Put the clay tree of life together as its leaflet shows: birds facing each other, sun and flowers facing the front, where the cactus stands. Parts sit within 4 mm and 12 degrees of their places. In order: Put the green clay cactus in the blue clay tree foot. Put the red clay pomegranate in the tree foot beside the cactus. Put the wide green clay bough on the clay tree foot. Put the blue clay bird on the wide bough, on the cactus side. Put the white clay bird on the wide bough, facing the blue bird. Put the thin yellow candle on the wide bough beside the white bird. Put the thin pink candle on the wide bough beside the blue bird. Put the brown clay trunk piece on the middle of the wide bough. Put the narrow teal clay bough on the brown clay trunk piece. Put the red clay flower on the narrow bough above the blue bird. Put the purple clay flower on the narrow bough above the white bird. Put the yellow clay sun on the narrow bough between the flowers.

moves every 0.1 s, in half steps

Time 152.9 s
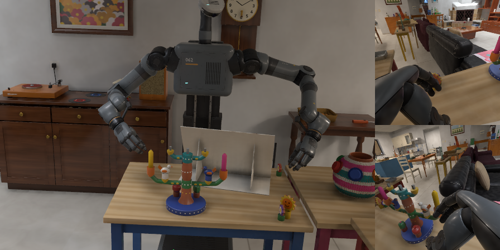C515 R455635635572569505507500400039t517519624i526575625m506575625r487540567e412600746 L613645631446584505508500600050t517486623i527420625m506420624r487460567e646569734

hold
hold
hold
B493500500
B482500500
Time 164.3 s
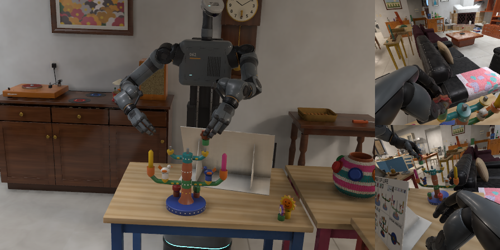C515 R460635699572569505506500400039t517519624i526575625m506575625r487540567e417600810 L521608609447585501503500600006t516465623i524443625m506442624r486458556e578582717

L501504498
L501506496497500500500
L500508494496498502500
L501508496497498503500
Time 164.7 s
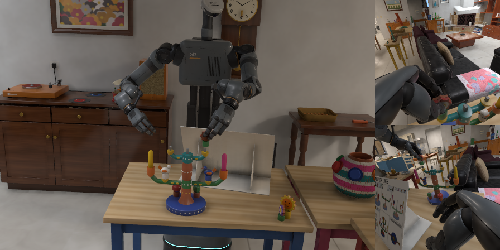C515 R460635699572569505506500400039t517519624i526575625m506575625r487540567e417600810 L521609608446584500502502600006t516465623i524443625m506442624r486458556e578583718

L500508497497498503500
L500508497
L500510497
L501510498
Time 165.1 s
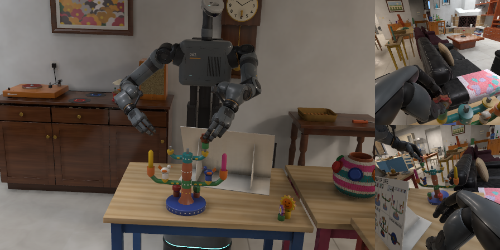C515 R460635699572569505506500400039t517519624i526575625m506575625r487540567e417600810 L521611608445584498501503600006t516465623i524443625m506442624r486458556e577583718

L500510500
L500510500
L502508501
L500510503499498502500
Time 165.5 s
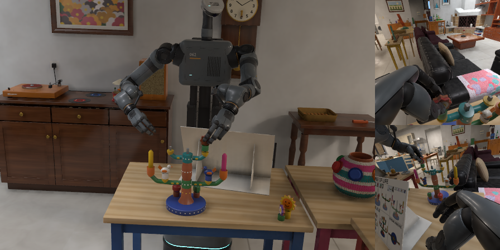C515 R460635699572569505506500400039t517519624i526575625m506575625r487540567e417600810 L521613608445584498501503600006t516465623i524443625m506442624r486458556e577584718

L500510503
L500508503500498500500
L500506503
hold
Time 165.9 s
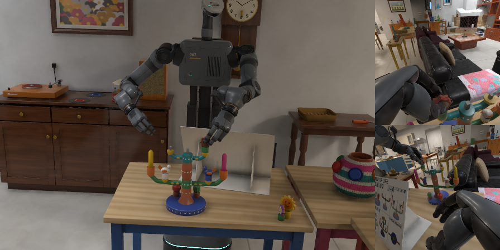C515 R460635699572569505506500400039t517519624i526575625m506575625r487540567e417600810 L521615608445583497500503600006t516465623i524443625m506442624r486458556e577586719

hold
hold
Lt506471487i498519492m500514493
L498502499t502486495i499509497m500507497
Lt500501500i500499500m500499500
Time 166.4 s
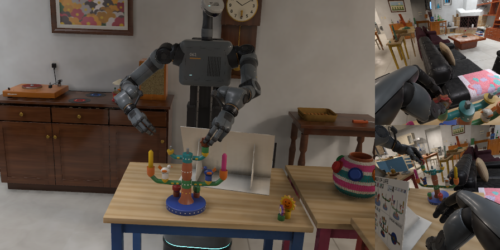C515 R460635699572569505506500400039t517519624i526575625m506575625r487540567e417600810 L521615608445583497499503600007t517465623i524442625m506442624r486458556e577586719

hold
Lt500501500i500498500m500498500
Lt500501500i500498500m500498500
Lt500503500i500496500m500496500
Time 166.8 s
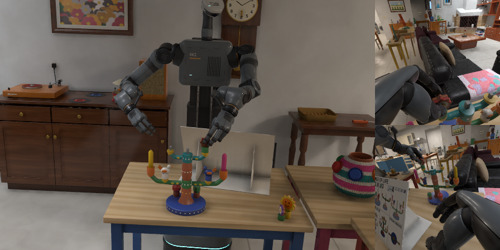C515 R460635699572569505506500400039t517519624i526575625m506575625r487540567e417600810 L521615608445583497500503600011t516467623i525440625m506439625r486458556e577585719

Lt500507500i501492499m500493500r500501504
Lt500506500i501494499m500495500r500502506
Lt500503500r500502508
Li500499500
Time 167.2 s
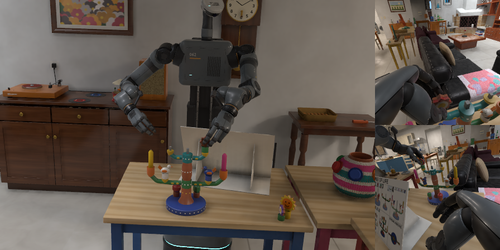C515 R460635699572569505506500400039t517519624i526575625m506575625r487540567e417600810 L521615608445583497500503600023t516473623i525434624m506434625r487460563e577585719

Lr500500504
hold
Lr500500502
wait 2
R500488500 L507494501
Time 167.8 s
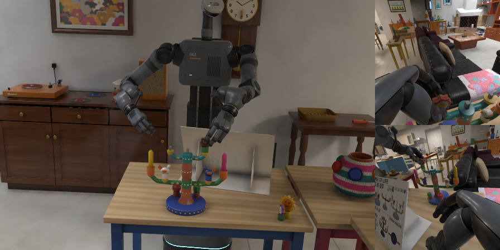C515 R460635699572569505506500400039t517519624i526575625m506575625r487540567e417600810 L521615608445583497500503600023t516473623i525433625m506434625r487460567e577585719

R500472500 L516484500
R502448501500502503500 L531470501
R503428503499504504500 L546456502
R503430503499502504500 L547456528
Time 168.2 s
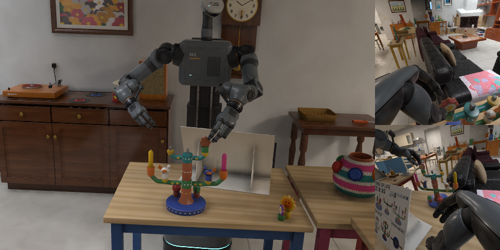C515 R460625699571570503505500400039t517519624i526575625m506575625r487540567e415598811 L527609608445583497500503600023t516473623i525433625m506434625r487460567e582586719

R502448501 L538464560e562544532
R500468500 L519484585
R500488500500502500500 L494504598
L470522580502502501500
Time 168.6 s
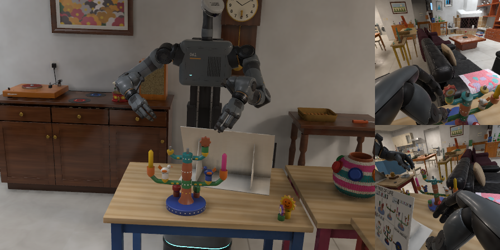C515 R461617699570571503504500400039t517519624i526575625m506575625r487540567e413596810 L532605624445583496499504600023t516473623i525433625m506434625r487460567e593597729

R499500502500500500500 L454530547
L456526517
L469516505
L486506501
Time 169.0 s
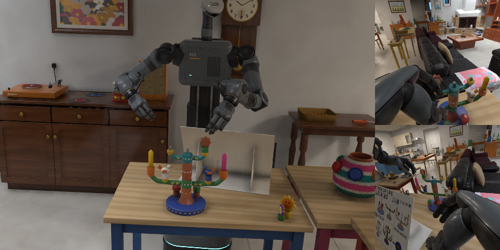C515 R460617699570571503504500400039t517519624i526575625m506575625r487540567e413596810 L524610630445583497500503600023t516473623i525433625m506434625r487460567e591602732

hold
R502500501
hold
hold
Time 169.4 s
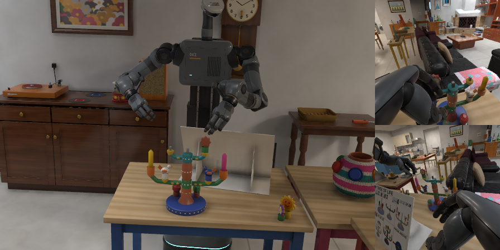C515 R460618699570571503504500400039t517519624i526575625m506575625r487540567e413596810 L523610631445583498500503600023t516473623i525433625m506434625r487460567e590602732

R500492500e500494500 L498494499e501492498
R500478500e500478500 L500478500e501478498
R500462500e500464500 L502462501e500464500
R502456501e500458500 L500456503e500458500
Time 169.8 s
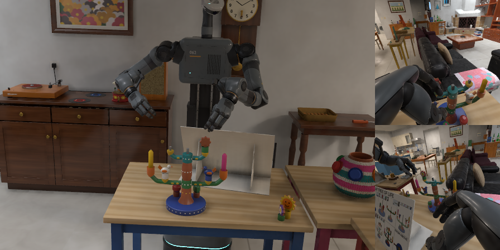C515 R460613699570571503504500400039t517519624i526575625m506575625r487540567e413591810 L523605630445583498500503600023t516473623i525433625m506434625r487460567e590597732

R502462501e500460500 L499462502e500460500
R500476500e500472500 L500476500e500472500
hold
hold
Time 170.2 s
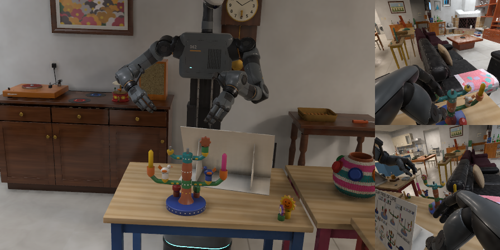C515 R460607699570571503504500400039t517519624i526575625m506575625r487540567e413585810 L523600631445583498500503600023t516473623i525433625m506434625r487460567e590592732

R500500500
hold
hold
B501500502
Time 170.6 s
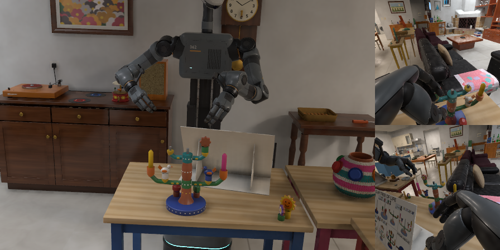C515 R460607699570571503504500400039t517519624i526575625m506575625r487540567e413586810 L523600631445583498500503600023t516473623i525433625m506434625r487460567e590592732

B503500508
B506500518
B509500529
R504500495 L505502497 B513500539
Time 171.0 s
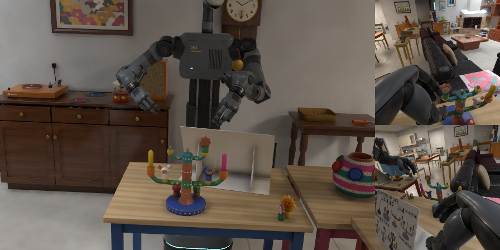C515 R467607692570571507510500400039t517519624i526575625m506575625r487540567e413586803 L533600628445583494494503600023t516473623i525433625m506434625r487460567e594592733

B517501547
B519501555
B521501561
R503500500 L503500500 B524502567
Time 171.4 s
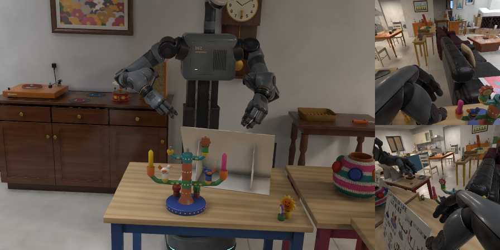C515 R487608675568571519527500404039t517519624i526575625m506575625r487540567e415586777 L564600623447583485477503597023t516473623i525433625m506434625r487460567e605592736

B526502573
L504500501 B527502577
B528502579
B529502581
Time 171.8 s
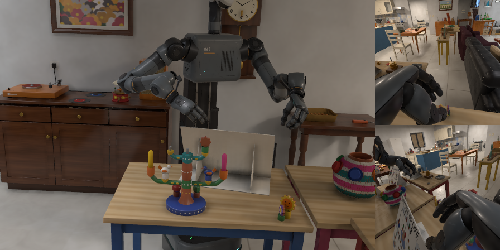C515 R520608658562571534548500412039t517519624i526575625m506575625r487540567e426586741 L607600625451583473456503590023t516473623i525433625m506434625r487460567e620592744

B529502582
B528502581
B527502578
B527502575
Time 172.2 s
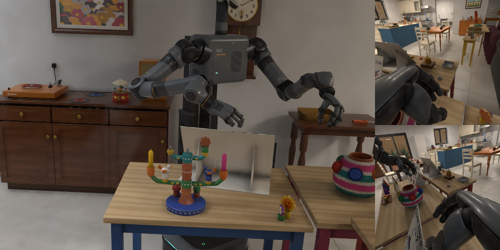C515 R557608648552571548568500426039t517519624i526575625m506575625r487540567e445586706 L649600637459583462436503576023t516473623i525433625m506434625r487460567e633592756

B526502571
B523502565
B520502558
L497498500 B518501550
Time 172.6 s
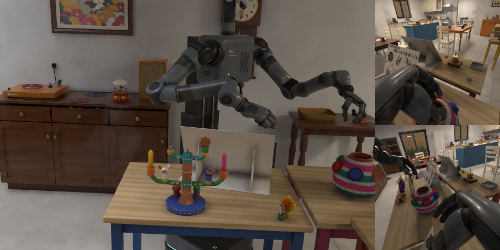C515 R587608647541571557581500441039t517519624i526575625m506575625r487540567e468586682 L680600654467583455422503563023t516473623i525433625m506434625r487460567e641592769

B515501541
B512501533
R496500499 L496498499 B509501525
B505501514
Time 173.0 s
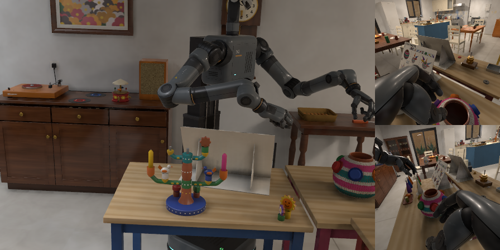C515 R601608649536571560586500448039t517519624i526575625m506575625r487540567e481586671 L693600663471583452417503555023t516473623i525433625m506434625r487460567e645592775

R494498500 L496498499
hold
hold
R500500500
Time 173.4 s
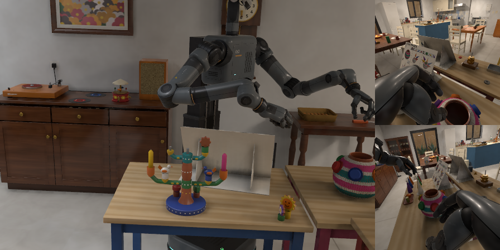C515 R601607649536571560586500448039t517519624i526575625m506575625r487540567e482586670 L692600663472583452417503555023t516473623i525433625m506434625r487460567e645592775

hold
hold
hold
hold
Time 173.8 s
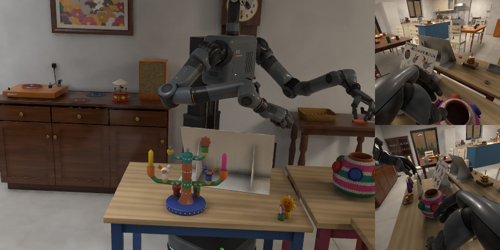C515 R601608649536571560586500448039t517519624i526575625m506575625r487540567e482586670 L693600663471583452417503555023t516473623i525433625m506434625r487460567e645592775

B500500500
Re492484491
Re486460477
Re482446472
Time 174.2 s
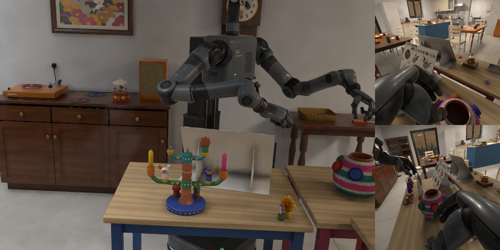C515 R601607649536571560586500448039t517519624i526575625m506575625r487540567e480582668 L693600663472583452417503555023t516473623i525433625m506434625r487460567e645592775

Re484442470
Re488444471
hold
Re498484493
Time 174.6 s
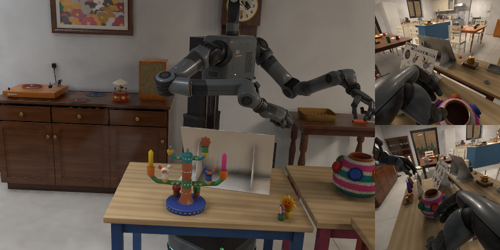C515 R601608649536571560586500448039t517519624i526575625m506575625r487540567e478571663 L693600663472583452417503555023t516473623i525433625m506434625r487460567e645592775

hold
hold
R498510490499502502500t500499500 L483500501500502500500
R494520476496506502500t500498500i500502500m500502500 L462500504500506500500t500501500m500499500
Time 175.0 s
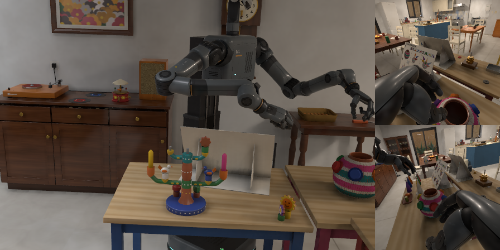C515 R601609647536572559585500447040t517519624i526575625m506575625r487540567e478571662 L690600663471583453417503556023t516473623i525433625m506434625r487460567e645592776

R483532459495512503500t500497500 L434500509500512500500
R469542444493516505500t500498500 L413496512500516500500t500502500i500499500m500498500
R464550429491518508500t500497500i500503500m500503500 L393496513500520503500m500499500
R463556415488520508500i500502500m500502500 L379498514500522503500i500498500m500498500
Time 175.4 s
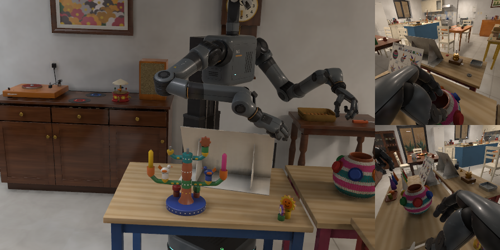C515 R595619634540577550578500438045t517516624i526577625m506578625r487540567e476571664 L670600666465583456425503566026t516474623i525433625m506432625r487460567e640598780

R469564410488522508500t500496500i500504500m500504500 L376498515500522503500m500499500
R478570409489524509500t500498500i500502500m500501500 L375498513502522501500t501502500i500498500m500498500
R485572410490522512500t500495500i500504500m500504500 L375498513502524501500m500499500
R487572412490522512500t500498500i500502500m500502500 L376498515500524503500i500498500m500498500
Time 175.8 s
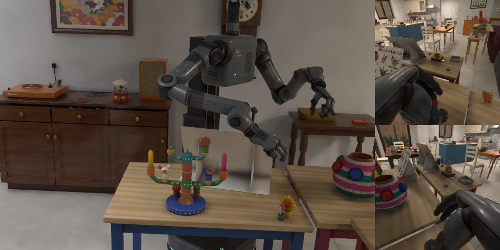C515 R590634614541583538567501426052t517512624i527581625m506581625r487540567e480575663 L644599670458583463436503577029t517476623i526431625m506430625r487460567e634603785

R489574411489524509500t500495500i500505500m500505500 L375498516500524503500t500501500m500499500
R492578414489524509500t500498500i500502500m500502500 L375496516500524503500t500502500i500498500m500498500
R494582418490522512500t500495500i500505500m500505500 L373496515502524501500m500499500
R497580421491522513500t500497500i500502500m500502500 L378498513502522501500t500502500i500498500m500498500e482508500
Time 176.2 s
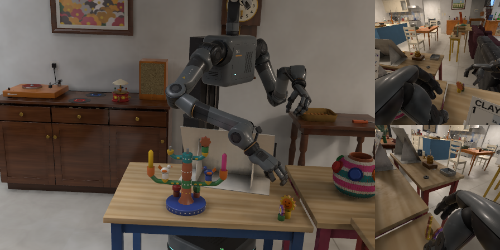C515 R588651596539588526555501416060t517508624i527585625m506585625r487540567e490584662 L617599673452583471450502587033t517478623i526429625m506429625r487460567e627607787

R501576432492522512500t500496500i500504500m500504500 L378498513502522501500
R503570444492518509500m500503500 L376498515500524503500t500502500i500498500m500498500
R506556466493514508500t500497500i500503500m500503500 L375496516500524503500i500499500
R507538482496510505500 L375496516500522503500t500502500i500498500m500498500e506496481
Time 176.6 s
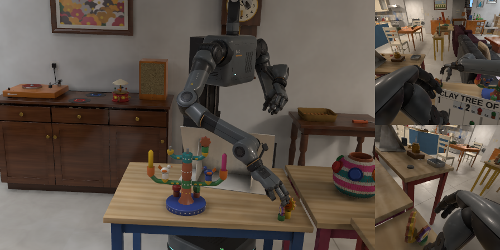C515 R588665585536592518545500410067t516505624i527588625m506589625r487540567e502591661 L590598677447582479465501594036t517479623i526427625m506427625r487460567e623609785

R504518495 L376496515502522501500i500499500m500499500e514490475
R501504498499502502500 L379498514502522501500t500502500i500499500m500499500e522482466
L386496512500522503500i500499500e530476460
L402498513502518501500m500499500e525476458
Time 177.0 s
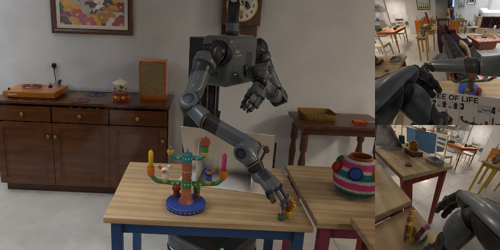C515 R588666585535592517543500410068t516504624i527589625m506589625r487540567e504593662 L564598680444582488480500598039t517481623i526426625m506426625r487460567e628605778

L428498509500514500500e505488467
L452498506499508502500e493498481
R502500501 L476500503500504503500
hold
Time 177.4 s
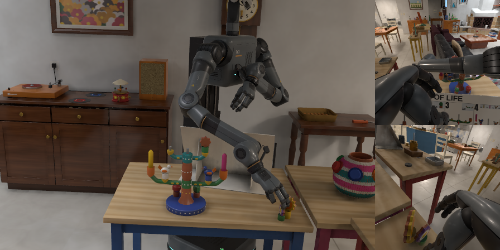C515 R588666585535592517543500410068t516504624i527589625m506589625r487540567e504593662 L555598681443582492485500599040t517481623i526425625m506425625r487460567e627604773

hold
hold
hold
hold
R503514503
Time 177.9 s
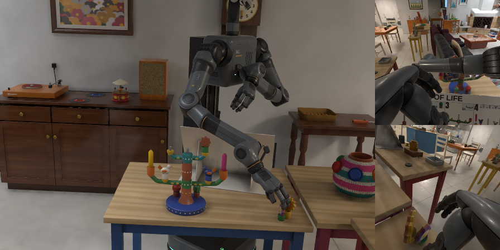C515 R589666585535592517543500410068t516504624i527589625m506589625r487540567e504593662 L555598681443582492485500599040t517481623i526425625m506425625r487460567e627604773

R506530505t500501500
R510544506500502500500t501502500i500499500m500498500r500500499
R513548506t501500500i500498500r500500499
R513546509t500502500
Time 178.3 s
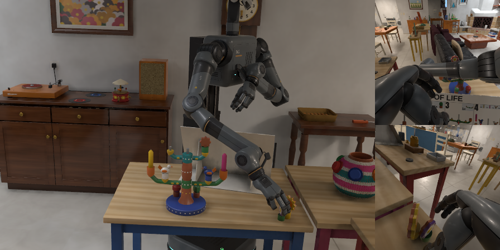C515 R591675586535592517543500410066t517505624i527588625m506588625r487540566e510596663 L556598681443582491485500599040t517481623i526425625m506425625r487460567e627604773

R510540506t500512500i500494500m500494499r500500498
R512536505t500503500i500497500m500497500r500500501
R510532506t500499500i500499500m500499500r500500501
R506516502t500497499i500500499m500501500
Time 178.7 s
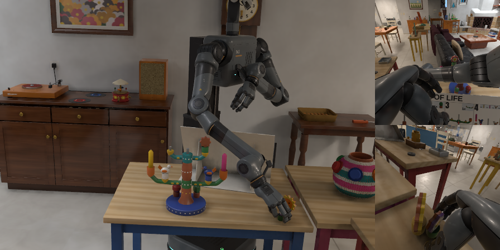C515 R593682587536592517543500410058t517510624i527584625m506584625r487540566e516598663 L556598681443582491485500599040t517481623i526425625m506425625r487460567e627604773

R502506501i500499500
Ri500499500
hold
Rt500503500i500497500m500497500
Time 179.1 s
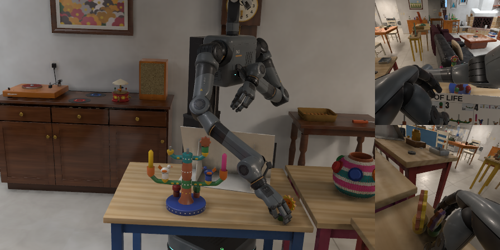C515 R593683588535592517543500410059t517509623i527584625m506585624r487540567e516598663 L556598681443582491485500599040t517481623i526425625m506425625r487460567e627604773

Rt500509500i499491500m500492500
Rt500512500i499489500m500488500
Rt500505500i500498500m500499500
Rt501515498i500494499m500494499r500500498
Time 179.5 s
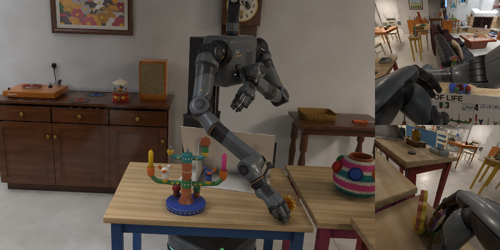C515 R593683588535592517543500410042t517519623i526576625m506577624r487540567e516598663 L556598681443582492485500599040t517481623i526425625m506425625r487460567e627604773

Rt500501500i500498500m500497500r500499500
Rt500502500r500500501
Rt500502500i500498500m500498500r500500501
Rt501515497i499492499m500494498r500500498
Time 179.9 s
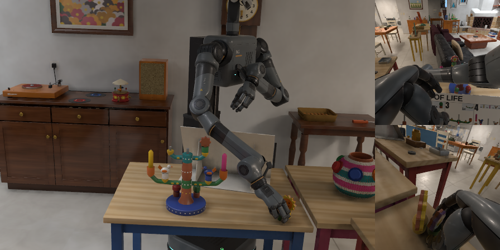C515 R593683588535592517543500410032t517524623i526572624m506573624r487540567e516598663 L556598681443582492485500599040t517481623i526425625m506425625r487460567e627604773

Rt500502500i500496500m500496500r500500499
Rt499504501i499492500m500491501r500500501
Rt499493502i500502501m500491502r500500501
Rt501508499i500496499m500498499
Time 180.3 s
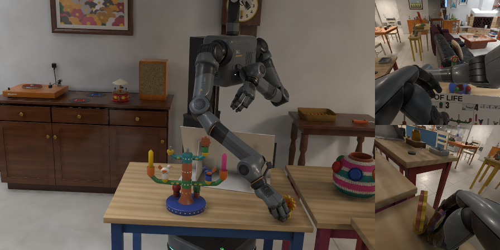C515 R593683587535592517543500410024t517526624i525568625m506563625r487540567e516598663 L556598681443582491485500599040t517481623i526425625m506425625r487460567e627604773

Rt503522493i499491497m500495496r500500497
Rt503525491i499488496m500495495
Rt501515495i499492497m500496497r500500497
Rt502520493i499486496m500490496r500500497
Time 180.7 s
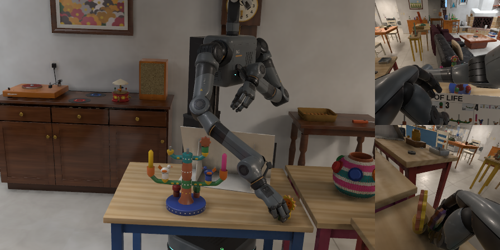C515 R593683587535592517543500410019t516531622i525568624m506565623r487540564e516598663 L556598681443582492485500599040t517481623i526425625m506425625r487460567e627604773

Rr500500497
Ri499486497r500500497
R500496500r500500497
R500482500
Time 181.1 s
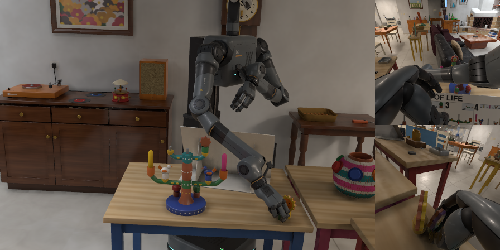C515 R593683588535592517543500410019t516530623i525567624m506565623r487540560e516598664 L556598681443582492485500599040t517481623i526425625m506425625r487460567e627604773

R498464499500502500500r500501497
R488440492500512500500
R473418485500522500500
R453408475500532500500t504522493i499486496m500489496r500501499
